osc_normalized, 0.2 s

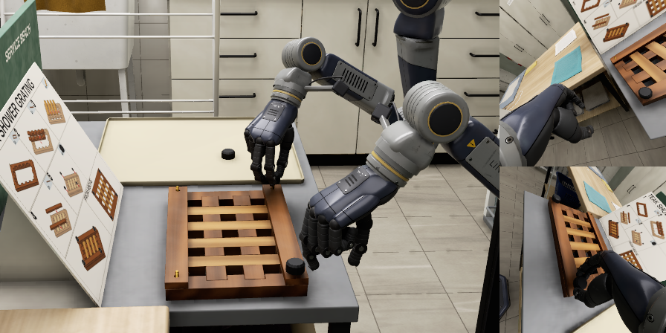R 388 -130 943, 0 0 -100, 75 67 0, 22, tips 16 28 124, 24 64 126, 6 66 125, -10 42 56, -22 42 51. L 420 311 1022, 0 0 -100, -100 0 0, 25, tips 14 -19 125, 15 -75 126, 7 -44 74, -10 -40 66, -21 -39 60. Base. Camera 733 1140 1545, -21 -89 -41, -98 22 2

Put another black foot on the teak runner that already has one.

[-0.012, -0.009, -0.016, 0.000, 0.000, 0.000, 0.85, 0.000, 0.000, 0.000, 0.000, 0.000, 0.000, 0.000, 0.000, 0.000, 0.000, 0.000, 0.000, 0.000, 0.000, 0.000, 0.000, 0.000, 0.000, 0.000, 0.000, 0.000, 0.49, 0.000, 0.000, 0.000, 0.000, 0.000, 0.000, 0.000, 0.000, 0.000, 0.000, 0.000, 0.000, 0.000, 0.000, 0.000, 0.000, 0.000, 0.000]
